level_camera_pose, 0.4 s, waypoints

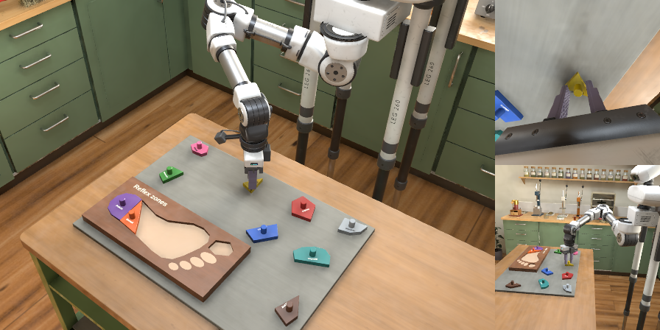R 20 961 1001, -1 100 -1, -5 1 100, 31. Base. Camera 1000, 1 67 74, 100 -1 0
R505740500499600499495501600031 B500500500

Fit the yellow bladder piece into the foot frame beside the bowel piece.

R505740500499600499496501600000
